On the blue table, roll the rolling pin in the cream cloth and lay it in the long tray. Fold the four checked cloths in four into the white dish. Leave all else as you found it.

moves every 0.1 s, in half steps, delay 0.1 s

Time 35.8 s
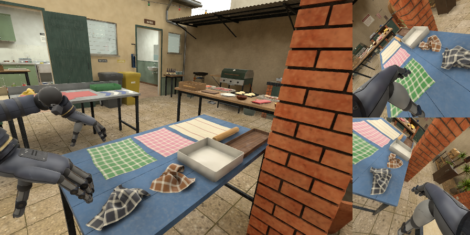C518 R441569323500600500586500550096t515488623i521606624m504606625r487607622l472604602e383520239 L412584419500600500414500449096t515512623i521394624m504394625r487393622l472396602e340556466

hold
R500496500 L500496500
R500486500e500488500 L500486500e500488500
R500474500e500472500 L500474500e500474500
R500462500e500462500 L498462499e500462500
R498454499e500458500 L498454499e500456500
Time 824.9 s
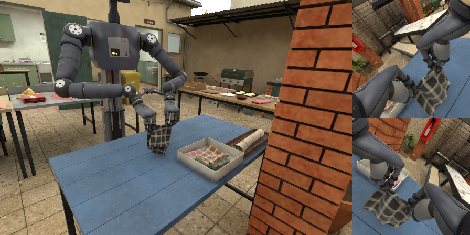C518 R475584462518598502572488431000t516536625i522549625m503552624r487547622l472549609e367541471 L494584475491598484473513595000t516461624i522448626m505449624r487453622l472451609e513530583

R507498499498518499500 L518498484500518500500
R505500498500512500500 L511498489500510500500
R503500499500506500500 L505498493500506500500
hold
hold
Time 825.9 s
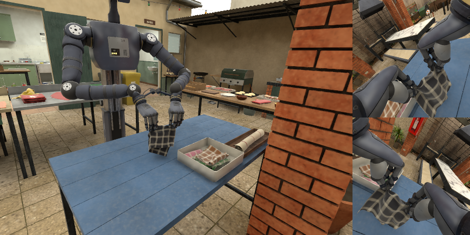C518 R476584461519598499565487425000t516536625i522549625m503552624r487547622l472549609e370543474 L497584472489598485482513597000t516461624i522448626m504449624r487453622l472451609e517526581

R500500500500502500500
hold
hold
hold
hold
B500500507
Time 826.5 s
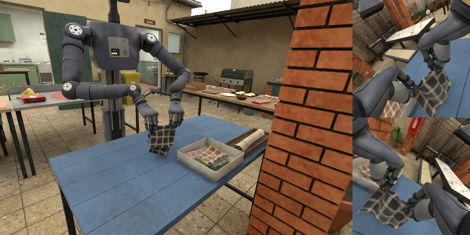C518 R476584461519598499564487424000t516536625i522549625m503552624r487547622l472549609e370543474 L497584472489598485482513597000t516461624i522448626m504449624r487453622l472451609e517526581

B500500522
L501500503 B500500540
R503500503 B500500554
L504500506 B500500562
R503498503 B500500563
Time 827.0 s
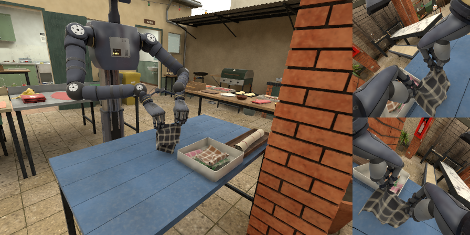C518 R492584476519598502575487435000t516536625i522549625m503552624r487547622l472549609e385543472 L511584490491598483467513593000t516461624i522448626m504449624r487453622l472451609e513526600

R499498502 B501500558
L498498499 B501500548
B501500535
L499500497 B500500517
R497500497 L499500497
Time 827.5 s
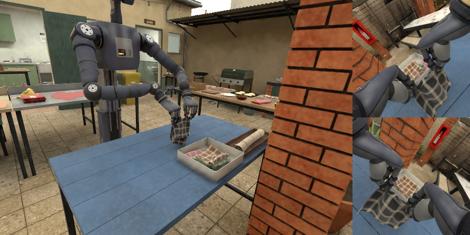C518 R505584492518598505584487448000t516536625i522549625m503552624r487547622l472549609e401543471 L522584509494598482453513587000t516461624i522448626m504449624r487453622l472451609e506526619

L498500495
hold
hold
hold
L501498503
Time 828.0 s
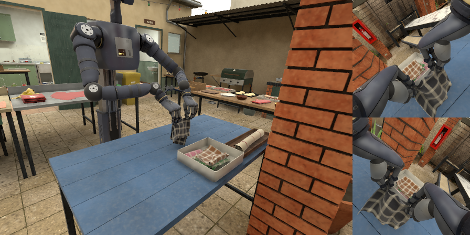C518 R505584492518598505584487448000t516536625i522549625m503552624r487547622l472549609e400543471 L522584508494598482453513587000t516461624i522448626m504449624r487453622l472451609e506526618

L499498502
hold
hold
hold
hold
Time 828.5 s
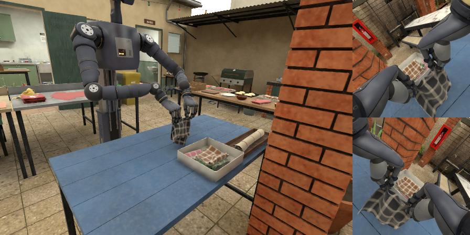C518 R505584492518598505584487448000t516536625i522549625m503552624r487547622l472549609e400543471 L522584509494598482453513587000t516461624i522448626m504449624r487453622l472451609e506526618

hold
Re501506498 L500498500e502504501
Le504508502
hold
R500496500e502512494 Le506510502
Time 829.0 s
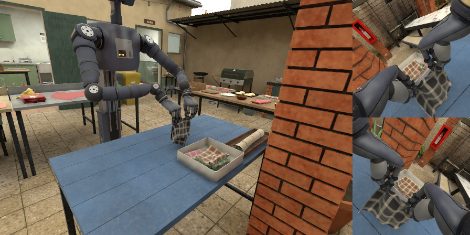C518 R505584492518598505584487448000t516536625i522549625m503552624r487547622l472549609e400544471 L522584509494598482453513587000t516461624i522448626m504449624r487453622l472451609e507527618

Re504518495 Le506514502
Re504520495 Le507516505
Re505520493 L500496500e507514503
Re505522493 Le507518503
Re508524492 Le507520503
